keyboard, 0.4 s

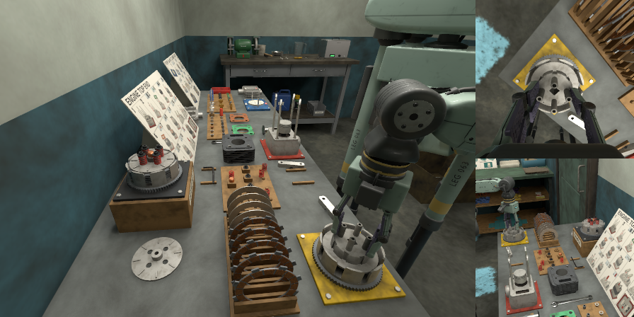R 227 343 300, -1 100 0, -77 0 63, 55. Base. Camera 431, 0 51 86, 100 -1 0

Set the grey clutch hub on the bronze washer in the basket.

> f12 x11
